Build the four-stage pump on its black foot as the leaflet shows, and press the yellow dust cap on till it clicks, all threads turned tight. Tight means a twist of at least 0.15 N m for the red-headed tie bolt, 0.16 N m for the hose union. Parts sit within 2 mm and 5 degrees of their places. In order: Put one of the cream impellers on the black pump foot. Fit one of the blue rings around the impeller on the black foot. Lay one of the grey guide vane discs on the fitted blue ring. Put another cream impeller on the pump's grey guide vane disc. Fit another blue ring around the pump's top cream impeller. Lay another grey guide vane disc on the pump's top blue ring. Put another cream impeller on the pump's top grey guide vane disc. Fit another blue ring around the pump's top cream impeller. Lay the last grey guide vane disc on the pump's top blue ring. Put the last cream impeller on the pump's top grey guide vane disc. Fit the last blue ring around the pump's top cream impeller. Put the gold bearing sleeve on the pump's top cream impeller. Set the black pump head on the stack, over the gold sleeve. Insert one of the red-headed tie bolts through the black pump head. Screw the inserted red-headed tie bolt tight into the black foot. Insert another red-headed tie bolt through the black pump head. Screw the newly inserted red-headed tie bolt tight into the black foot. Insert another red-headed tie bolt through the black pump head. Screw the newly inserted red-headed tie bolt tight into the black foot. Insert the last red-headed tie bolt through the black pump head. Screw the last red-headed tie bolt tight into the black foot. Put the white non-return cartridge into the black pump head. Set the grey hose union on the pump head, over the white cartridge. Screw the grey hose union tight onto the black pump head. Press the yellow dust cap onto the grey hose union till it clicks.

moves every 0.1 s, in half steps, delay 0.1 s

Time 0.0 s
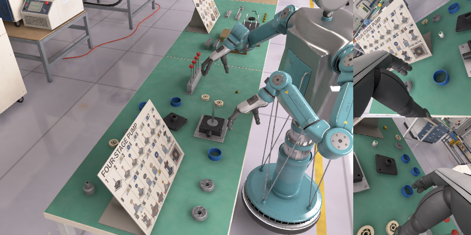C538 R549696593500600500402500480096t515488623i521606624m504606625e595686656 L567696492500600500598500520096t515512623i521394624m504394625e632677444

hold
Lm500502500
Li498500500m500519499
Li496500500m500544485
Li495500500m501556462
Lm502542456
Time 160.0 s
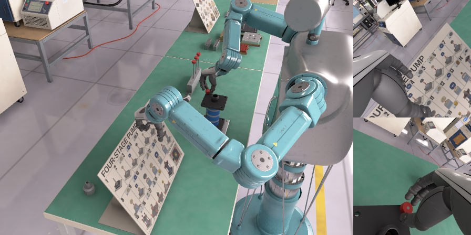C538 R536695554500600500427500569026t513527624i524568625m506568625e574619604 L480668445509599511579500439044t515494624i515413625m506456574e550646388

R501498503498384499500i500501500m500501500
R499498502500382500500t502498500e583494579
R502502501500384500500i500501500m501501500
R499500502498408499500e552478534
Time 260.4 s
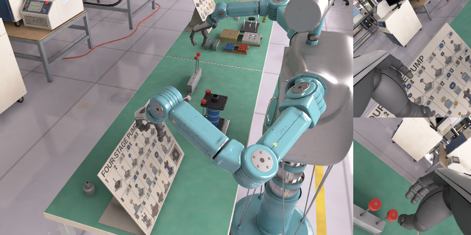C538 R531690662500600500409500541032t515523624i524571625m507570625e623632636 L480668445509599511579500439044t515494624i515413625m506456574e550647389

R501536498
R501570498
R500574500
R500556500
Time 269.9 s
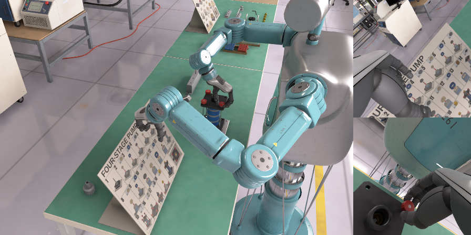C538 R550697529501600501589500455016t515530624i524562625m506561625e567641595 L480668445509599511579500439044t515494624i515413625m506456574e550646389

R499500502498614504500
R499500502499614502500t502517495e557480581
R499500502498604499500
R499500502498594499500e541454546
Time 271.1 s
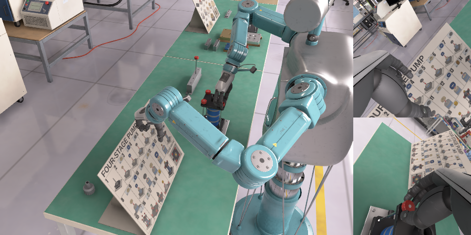C538 R550697529501600501425501434016t514531624i524562625m506562625e581632615 L479668445509599511579500439044t515494624i515413625m506456574e550647389

R502502501500610500500
R502502501500614500500
R503502499502614501500e433526395
R503502499503614499500e438480380
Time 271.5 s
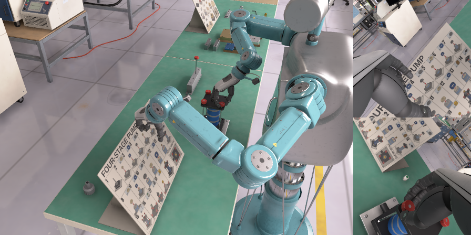C538 R550697529500600499400500508016t514531624i524562625m506562625e568639597 L479668445509599511579500439044t515494624i515413625m506456574e550647389

R503502499503616499500e451438378
R503500499503616499500e468428389
R503500499502604501500
R503500499502564501500
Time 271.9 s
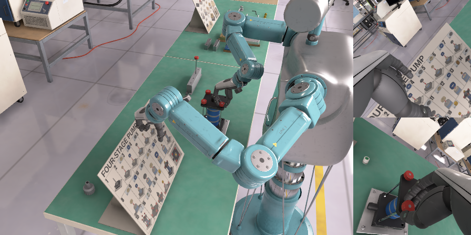C538 R550697529500600499440500580016t514531624i524562625m506562625e560629576 L480668445509599511579500439044t515494624i515413625m506456574e550647389

hold
hold
R503500499501500498500t503515495
Rt501507498i499496499m500495498
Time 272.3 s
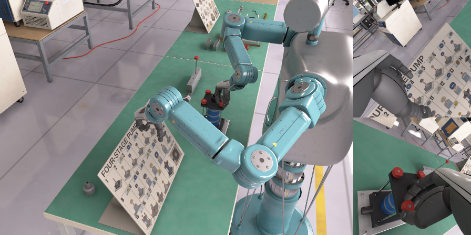C538 R550697529499600500455500590016t515531624i524562625m506562625e560630575 L479668445509599511579500439044t515494624i515413625m506456574e550647389

Rt499500500i499500500m500500501e500512500
R504498497t499499500i500501500m500501500e499520502
R505496496500492500500t500498500i500501500m500502500e500516504
R504494497500450500500t500498500i500501500m500502499e505490525
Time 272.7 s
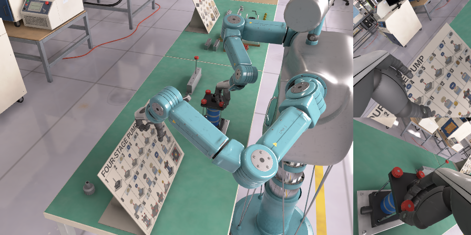C538 R550697529500600500455500589020t515529624i524565625m506564626e560633575 L480668445509599511579500439044t515494624i515413625m506456574e550647389

R503488499500406500500t500496500i500502499m500502499
R501488503500386500500t500496500i500504499m500504499
R500490504501382498500m500504499e540454593
R498496504501382498500i500503500e552460604
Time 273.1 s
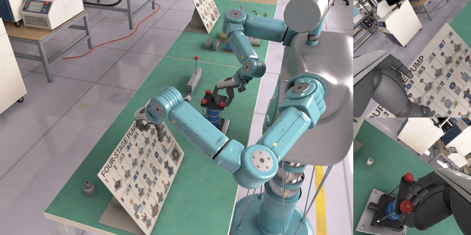C538 R550695529500600500409500541027t514526624i524568625m506568625e565625590 L480668445509599511579500439044t515494624i515413625m506456574e550647389

R496498503498382499500i500500501m500501500
R498500504498382499500m500500501e574478606
R498498504498386499500
R499498502498404499500e547464540
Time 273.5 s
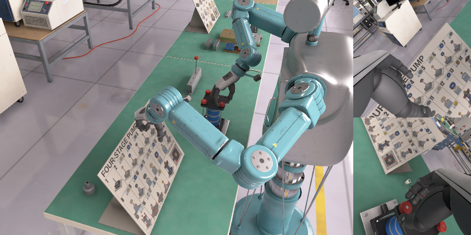C538 R550695530500600501410501456030t515525624i524570626m506570625e579619610 L480668446509599511579500439044t515494624i515413625m506456574e549647389

R498498499498424499500
R498500499498434499500e508430475
R497502501498442499500e499424454
R493498501498454499500e496452464
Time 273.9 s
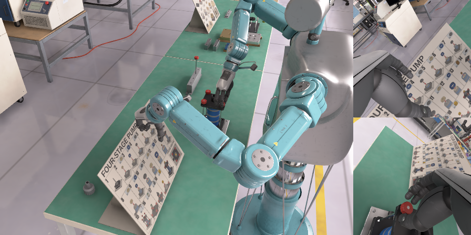C538 R551695529500600501449501414030t515525624i524569626m506570626e581606606 L480668445509599511579500439044t515494624i515413625m506456574e550647389

R494496499499464502500
R498500499499466502500
R500502500500464500500e499582545
R500500500501464498500e497584537
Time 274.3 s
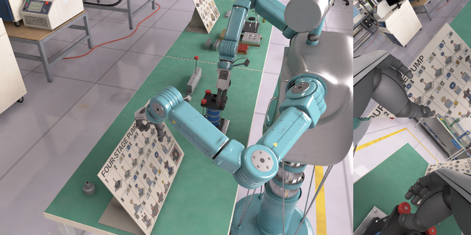C538 R550695529500600500474500403030t515525624i524569626m506570626e581614610 L480668445509599511579500439044t515494624i515413625m506456574e550647389

R500500500500464500500
R500500500500444500500e487586507
R500502500500414500500e469598482
R499502502500394500500
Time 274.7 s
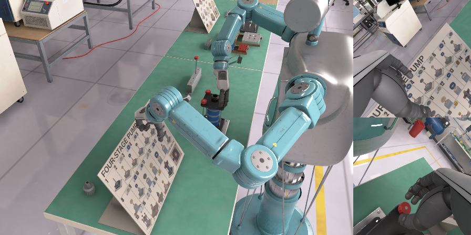C538 R550695529500600500512500401030t515525624i524569626m506570626e578632611 L480668445509599511579500439044t515494624i515413625m506456574e550646388

R499502497500384500500
R500502496500382500500e440516411
R499504497502382501500
R498508499502382501500e451494398
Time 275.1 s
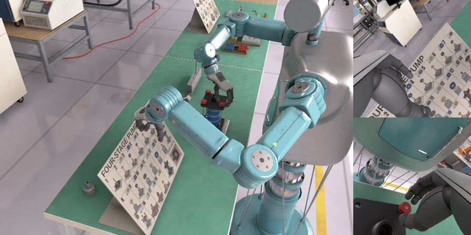C538 R550695529500600499582499443030t515525624i524569626m506570626e566638594 L479668445509599511579500439044t515494624i515413625m506456574e550646389

R501514498502380501500e462486404
R501512498504406502500e475488426
R498506499504454502500
hold
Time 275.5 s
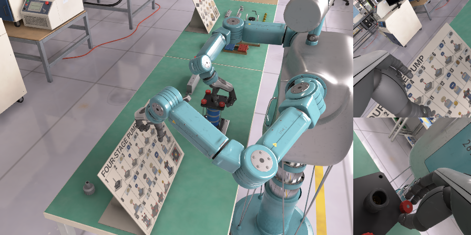C538 R550697528501600499599499513030t515525624i524569626m506570626e561637580 L479668445509599511579500439044t515494624i515413625m506456574e550647389

hold
hold
R500500500
Rt501502500i500497500m500497500
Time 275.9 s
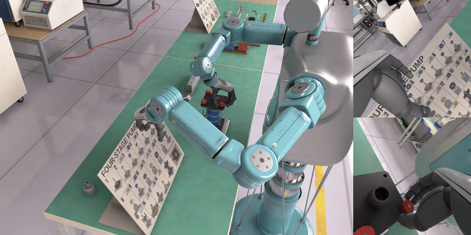C538 R550697529501600500599499515030t515525624i524569626m506570626e560637580 L480668445509599511579500439044t515494624i515413625m506456574e550647389

Rt501504500i500494500m500495500
Rm500495500
Rt500504500i500494500m500494500
Rt500504500i500498500m500495500
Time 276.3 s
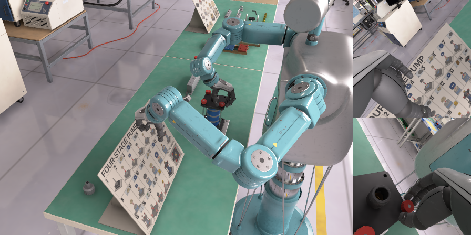C538 R550697529500600500599500515022t515528624i524564626m506565626e561637580 L480668445509599511579500439044t515494624i515413625m506456574e550647389

Rt500502499i499497499m500499499
Rt501509498i499494498m500497498
Rt501515495i499491497m500494496
R500500500500510500500t501511497i499493498m500495498
R500500500500550500500t501512497i499492498
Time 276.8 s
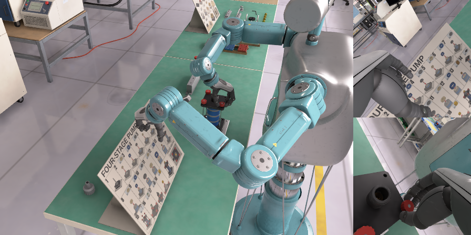C538 R549697529500600500599500512017t515530624i524563625m506562624e561637580 L480668445509599511579500439044t515494624i515413625m506456574e550647389

R499500502499592502500e521502567
R501500503499612502500
R501500503500616500500t502512497m500495499e543496592
R499500502500618500500t504514496i498491497m500494498
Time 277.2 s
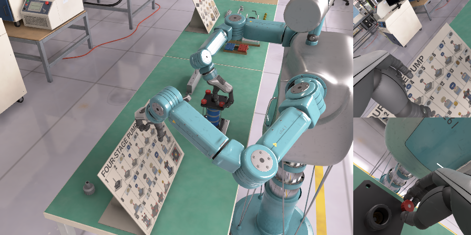C538 R549697529499600501580501440017t513530624i525562626m506562625e567637597 L480668445509599511579500439044t515494624i515413625m506456574e550647389

R501500503500618500500t504516495i498491497m500493498e557480586
R501500503498614499500t504517495i498490497
R501500503497608501500e549442553
R502500501499590502500
